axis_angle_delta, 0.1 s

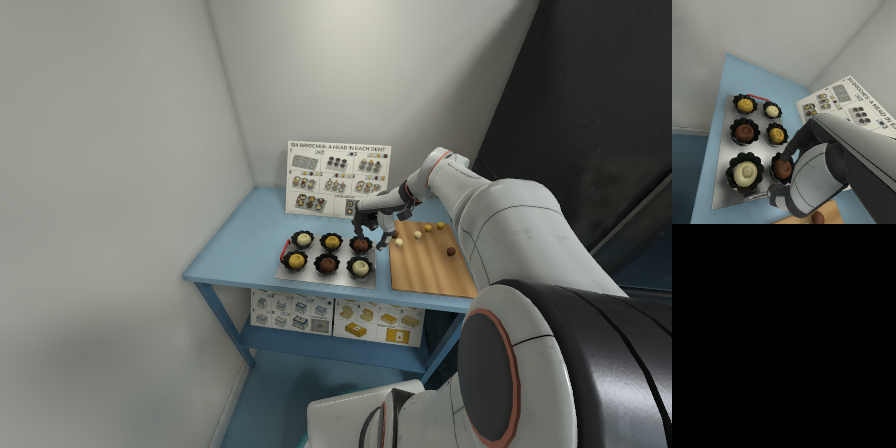R 498 -49 974, 0 0 -100, 78 62 0, 27, tips 22 33 176, 22 101 178, 9 62 105, -14 57 94, -30 56 84. Base. Head -10 39. Camera 24 142 1441, 76 -14 -63, -17 -98 0

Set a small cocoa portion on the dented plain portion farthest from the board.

position: 3.1 -3.9 -0.4; rotation: 0.00 0.01 1.00 3.0; gripper: 2.4; thumb: 0.0 0.1 0.0; index: 0.0 -0.1 0.0; middle: 0.0 0.0 0.0; ring: 0.0 0.0 0.0; little: 0.1 0.0 0.0
base: 0.0 0.0 0.0
